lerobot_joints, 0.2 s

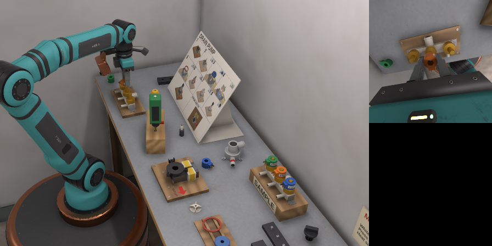R joints -10 -28 128 0 80 -143, 362 54 113, 0 0 -100, -45 -89 0, 31. Camera -685 -1194 1112, 60 53 -60, 67 -74 2
{"j1.pos": -10.1, "j2.pos": -28.4, "j3.pos": 128.2, "j4.pos": 0.0, "j5.pos": 80.0, "j6.pos": -143.0, "grip.pos": 28}

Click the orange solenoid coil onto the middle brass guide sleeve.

{"j1.pos": -10.1, "j2.pos": -28.4, "j3.pos": 129.2, "j4.pos": 0.0, "j5.pos": 78.9, "j6.pos": -143.1, "grip.pos": 0}
